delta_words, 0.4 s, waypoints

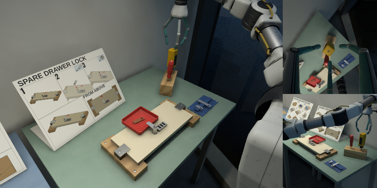R 196 373 995, -1 100 0, 85 0 -53, 76, tips 0 -44 199, 38 22 200, -38 22 199. Base. Camera 625, 2 58 81, 100 -3 0

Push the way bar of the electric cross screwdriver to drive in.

R down 1 near 2 cw 53 open 1t500500500i500500500m500500500 B500500500
